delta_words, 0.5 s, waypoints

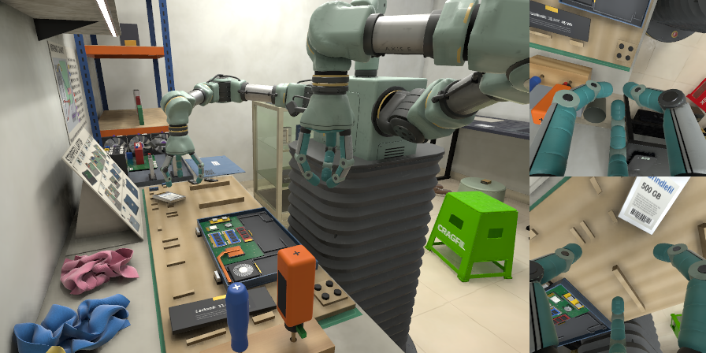R -275 351 971, -1 100 0, 60 1 80, 92, tips 0 -54 146, 47 27 146, -46 27 146. L 108 190 531, 0 100 0, 38 0 92, 16, tips 0 16 147, 14 -8 147, -14 -8 147. Base. Camera 467, 0 33 94, 100 0 0

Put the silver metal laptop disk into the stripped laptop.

R left 61 down 9 away 85 tipnear 6 ccw 3 tipleft 3 open 1t500500500i500501500m499500500 L away 1 open 1i500500500m500500500 B500500500
